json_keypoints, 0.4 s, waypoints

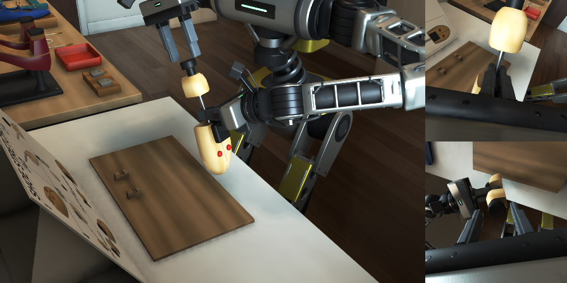R 366 18 1045, -3 39 -92, 8 -92 -39, 50. L 360 68 922, 9 -91 -40, -100 -9 -1, 7. Base. Camera 1029 693 1418, -63 -57 -53, -67 74 0
{"right": {"points": [368.9, -29.2, 1155.0, 363.0, 49.9, 1058.4, 368.8, -13.7, 1031.0]}, "left": {"points": [349.0, 177.7, 970.2, 346.4, 67.2, 921.5, 373.0, 69.7, 921.8]}, "base": [0.0, 0.0, 0.000]}

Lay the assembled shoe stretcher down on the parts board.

{"right": {"points": [432.0, -41.4, 1164.0, 422.3, 35.0, 1065.5, 430.4, -29.1, 1039.6]}, "left": {"points": [352.4, 170.2, 972.6, 349.3, 63.9, 916.1, 369.6, 65.0, 916.4]}, "base": [-0.1, 0.0, 0.000]}
